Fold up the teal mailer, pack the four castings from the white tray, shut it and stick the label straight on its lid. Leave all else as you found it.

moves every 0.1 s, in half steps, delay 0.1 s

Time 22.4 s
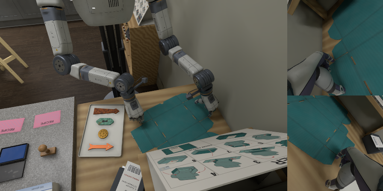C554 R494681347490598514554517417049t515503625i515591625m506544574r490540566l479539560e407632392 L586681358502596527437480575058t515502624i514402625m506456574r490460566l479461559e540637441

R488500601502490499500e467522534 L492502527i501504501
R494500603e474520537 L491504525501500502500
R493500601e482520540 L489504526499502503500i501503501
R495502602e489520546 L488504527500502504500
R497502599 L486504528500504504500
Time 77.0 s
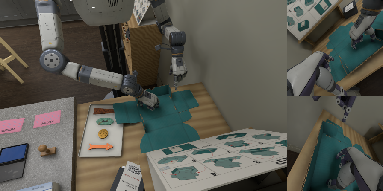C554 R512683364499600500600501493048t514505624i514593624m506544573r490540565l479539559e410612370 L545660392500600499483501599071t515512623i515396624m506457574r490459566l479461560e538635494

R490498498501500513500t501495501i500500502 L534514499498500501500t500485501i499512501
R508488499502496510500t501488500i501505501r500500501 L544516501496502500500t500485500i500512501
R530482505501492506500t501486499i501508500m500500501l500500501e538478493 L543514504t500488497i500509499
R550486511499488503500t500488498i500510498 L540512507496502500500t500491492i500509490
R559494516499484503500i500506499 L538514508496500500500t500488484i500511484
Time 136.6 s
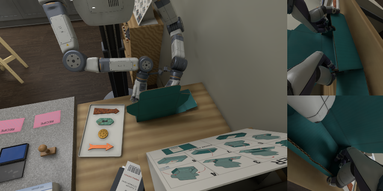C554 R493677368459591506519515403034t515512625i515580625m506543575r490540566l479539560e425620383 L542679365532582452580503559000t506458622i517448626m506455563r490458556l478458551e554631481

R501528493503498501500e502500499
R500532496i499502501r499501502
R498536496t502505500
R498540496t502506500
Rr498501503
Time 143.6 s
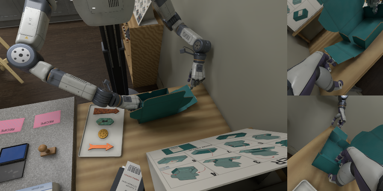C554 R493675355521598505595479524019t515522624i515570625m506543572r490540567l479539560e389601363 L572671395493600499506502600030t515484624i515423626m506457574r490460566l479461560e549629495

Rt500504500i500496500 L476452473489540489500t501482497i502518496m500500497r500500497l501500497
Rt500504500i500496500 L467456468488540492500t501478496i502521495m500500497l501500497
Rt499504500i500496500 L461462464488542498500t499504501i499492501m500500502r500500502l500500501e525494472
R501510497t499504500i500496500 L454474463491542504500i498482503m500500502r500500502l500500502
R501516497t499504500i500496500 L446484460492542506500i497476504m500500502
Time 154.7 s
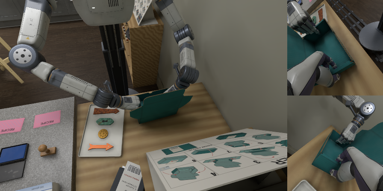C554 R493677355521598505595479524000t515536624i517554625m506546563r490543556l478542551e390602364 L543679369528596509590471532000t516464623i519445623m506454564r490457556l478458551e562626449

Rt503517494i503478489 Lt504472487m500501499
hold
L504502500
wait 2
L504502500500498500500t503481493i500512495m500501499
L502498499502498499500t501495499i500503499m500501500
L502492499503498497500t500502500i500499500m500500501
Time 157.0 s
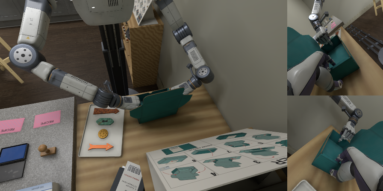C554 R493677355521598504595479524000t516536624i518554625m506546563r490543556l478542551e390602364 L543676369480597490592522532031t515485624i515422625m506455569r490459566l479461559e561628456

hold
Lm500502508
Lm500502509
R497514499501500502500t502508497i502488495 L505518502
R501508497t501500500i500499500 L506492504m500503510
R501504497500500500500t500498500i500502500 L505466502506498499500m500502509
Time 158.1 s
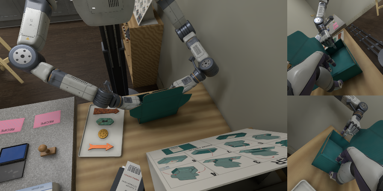C554 R493676354522598504595478524016t515524624i515567625m507545564r490542558l478541552e389602364 L545664371481598492591520536029t515484624i515422625m506458578r490459566l479461559e565625459

Ri500511500m500500508
Rm499500508r500500502l501499504
Rm499501509r500500502l500500502
Rm499501510r500500502
Rm500502511r500500502l500500501 L502502499
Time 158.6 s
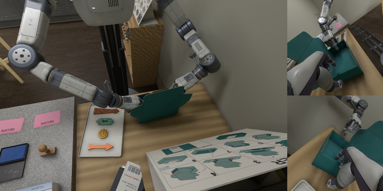C554 R493676354522597504594478524045t515505624i515588625m506543571r490540563l479539559e389602364 L546661371481598491589521540030t515484624i515422625m506457575r490459566l479461559e566624461

Rr500500502 L504502498500498500500
Rr500500502 L506504498
hold
hold
hold
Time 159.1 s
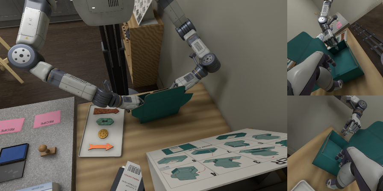C554 R493675354522597504594477524045t515505624i515588625m506543577r490540566l479539560e389602364 L547661371481598491589521541030t515484624i515422625m506457575r490459566l479461559e566624461

Rm500501505 Le495506498
Rm500501504 Le475522491
Le454536485
Rm499501503 Le440542477
Le436542473
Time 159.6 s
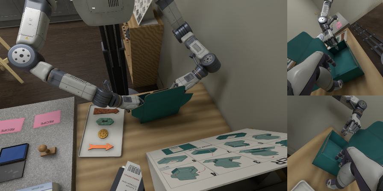C554 R493675354522597504594477524045t515505624i515588625m507543577r490540566l479539560e389602364 L547661371481598491589521541030t515484624i515422625m506457575r490459566l479461559e561628460

Rm499501502 Le434538467
Rm500501502 Le435534465
Rm500501502 Le453522472
Rm500501502
Rm500501502
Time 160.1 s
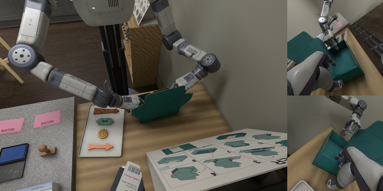C554 R493675354522597504594477524045t515505624i515588625m506544575r490540566l479539560e389602364 L547661371481598491589521541030t515484624i515422625m506457575r490459566l479461559e546636453

hold
Rm500500502
hold
R498500501 L506496499500496500500
R498474501m501500502 L520486507500482500500
R498450501501502502500m501499501e489454479 L533476512500468500500
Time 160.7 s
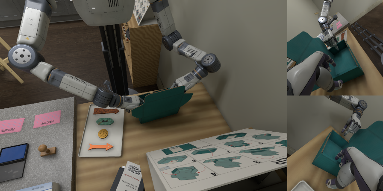C554 R493675354522597504594478524046t515505624i515588625m506544575r490540566l479539560e389601364 L547661371481598491589521541030t515484624i515422625m506457575r490459566l479461559e546637453

R495434498499506503500m500500499e483440475 L539472516500462500500
R483440496500514504500m500500498e478432474 L537472517500462500500
R467452490501526508500 L535476516500464500500
R456464484502534510500m500500499 L534478509500464500500
R452470484502538510500e466424486 L534482509502464499500
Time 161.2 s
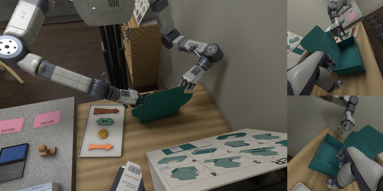C554 R491664354520598503596480518045t515505624i515588625m506544575r490540566l479539560e385588358 L555656374484598486575521563030t515484624i515422625m506457575r490459566l479461559e545638460

R453474487501538508500e455464502 L534482507500462500500
R455476486501540508500 L534482509500460500500e478510514
R454478483501542508500 L535482507500458500500e476510510
R454482478503542507500 L535484505500458500500e475508508
R452486475502542506500 L535488505499458498500
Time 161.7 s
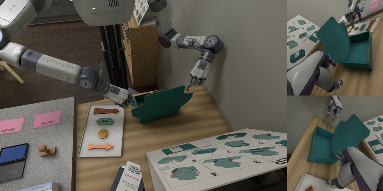C554 R480657350512599499598487487045t515505624i515588625m506544574r490540566l479539560e373580359 L564651376489598482552521583030t515484624i515422625m506457575r490459566l479461559e541640463

R454490474502544504500 L532488504499460498500
R452494475502544504500 L532488504502460499500
R453496476502544504500 L532486504502460499500
R455496476503542503500 L532486504500460500500
R455496476503542503500 L530488505500462500500
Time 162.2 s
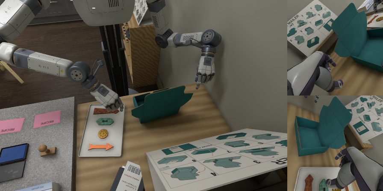C554 R467654344507600497586492450045t515505624i515588625m506544574r490540566l479539560e363586366 L573647377496598480517520596030t515484624i515422625m506457575r490459566l479461559e536641465

R454496474504542505500 L528490504499466498500
R457496475502540506500e482502510 L516494502499478498500
R457496475502542504500e486500508
R455496476502542504500
R455496476503542503500
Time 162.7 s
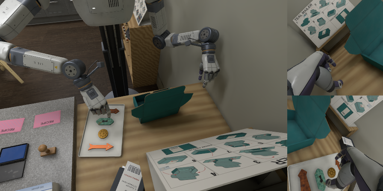C554 R456653338504600498564496423045t515505624i515588625m506544574r490540566l479539560e357588369 L578645377501598479495521598030t515484624i515422625m506457575r490459566l479461559e532643464

R455496476503542503500
R455496476503542503500 L500500500
R455494476502540506500
R460494478502536504500
R477498486501524502500
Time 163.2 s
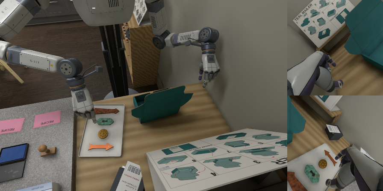C554 R445652332501600500533499406045t515505624i515588625m506544574r490540566l479539560e355589371 L578645377501598479495521598030t515484624i515422625m506457575r490459566l479461559e532642464

R489500494501510502500
hold
R500500500
hold
hold
hold
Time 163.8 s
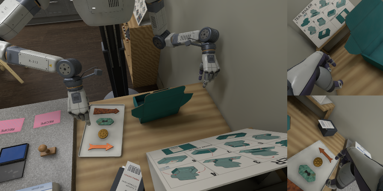C554 R441651330500600500523500403045t515505624i515588625m506544574r490540566l479539560e355589372 L578645377501598479495521598030t515484624i515422625m506457575r490459566l479461559e532642464

R501500502 L498498501
hold
L498500501
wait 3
Rt500499500i500502500
Rt500495500i500507500
Rt500489500i500512500
Rt500485499i500514499
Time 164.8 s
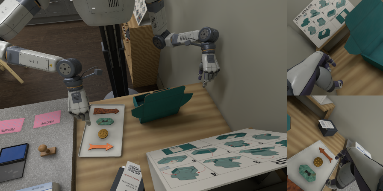C554 R442651331500600500524500403046t515505624i515589625m506544574r490540566l479539560e355589371 L578645377501598479495521598030t515484624i515422625m506457575r490459566l479461559e532642464

Rt500487498i500510498
hold
Rt500497499
hold
hold
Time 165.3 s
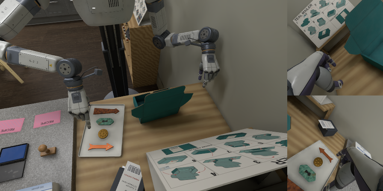C554 R442651331500600500524500403072t515487623i515605624m506544574r490540566l479539560e355589371 L578645377501598479495521598030t515484624i515422625m506457575r490459566l479461559e532642464

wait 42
R501504502t500502501i500499501
R508518508500506500500t500516501i500483499
R516536513500510500500t500517499i500482497
R522546517500512500500i500485495e530528494
R523548518500514500500t500508494i500494492
R522548517500514500500t500504494i500497494
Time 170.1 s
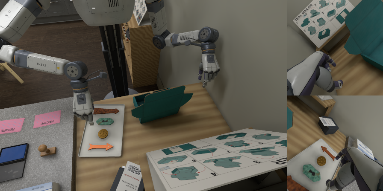C554 R445658333500600500517500402045t515505622i515586620m506544574r490540566l479539560e358593371 L578645377501598479495521598030t515484624i515422625m506457575r490459566l479461559e532642464

R520548517500514500500t500503495
R520548517499514498500t500502498i500499500
R521546519499514498500t498502498i501500500
R520546516500512500500t500501498i501500500
R516544513500510500500i500500499e529526503
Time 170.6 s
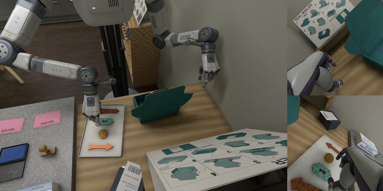C554 R450670337501600500506500400038t514510616i515583616m506544574r490540566l479539560e366602371 L578645377501598479495521598030t515484624i515422625m506457575r490459566l479461559e532642464

R512542508
R508540508500504500500
R502538504
R501534502
R500522500
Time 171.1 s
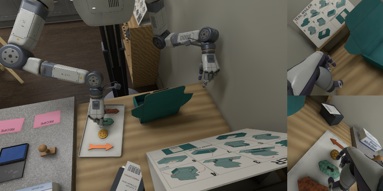C554 R452679339500600500501500400038t515510615i515583615m506544574r490540566l479539560e371607373 L578645377501598479495521598030t515484624i515422625m506457575r490459566l479461559e532642464

hold
hold
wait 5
R500512500t501505493i501495493
R500526500
R498530501t501504493i501496494
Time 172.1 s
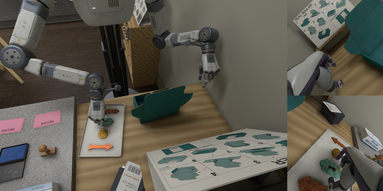C554 R452681339500600500501500400038t515510615i515583615m506544574r490540566l479539560e372609373 L578645377501598479495521598030t515484624i515422625m506457575r490459566l479461559e532642464

R500524500t500503497i500496498
R500514500t500505498i500496499
Ri500495500
Rt501505500i501495500
Rt501504500i501495500
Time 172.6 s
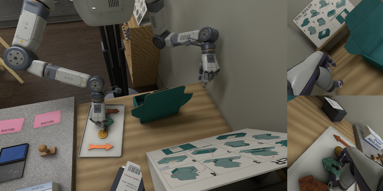C554 R452686339500600500501500400026t516518606i516575607m506544574r490540566l479539560e373611375 L578645377501598479495521598030t515484624i515422625m506457575r490459566l479461559e532642464

Ri501495500
Rt500501499i500498499
Rt500502499i500497499m500500498r500500499l500500499
Rt500504499i500496499m500500497r500500498l500501498
Rr500500497
R500502500i501495499m500500498l501501498
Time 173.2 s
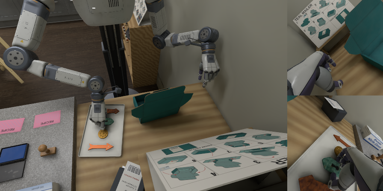C554 R452686339500600500501500400022t516521606i517571608m506544573r490540565l478539559e373611375 L578645377501598479495521598030t515484624i515422625m506457575r490459566l479461559e532642464

R500496500e502494495
R500490500t501505499i501494498m500500498r500500498l500500498
R500482500t501506498i501492497m500500498r500501498
R500476500
R500470500t500508497i501491497m500500498l500500499
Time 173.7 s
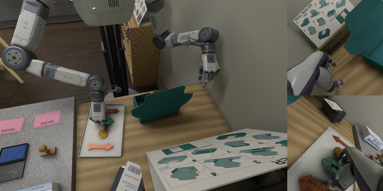C554 R452684339500600500501500400021t517521607i517571608m506544569r490541561l478540556e372610374 L578645377501598479495521598030t515484624i515422625m506457575r490459566l479461559e532642464

R500468500
R499478498t500509497i502490496r499500499
hold
R500498500t500510497i502489496m500500499r500500498l501501499
hold
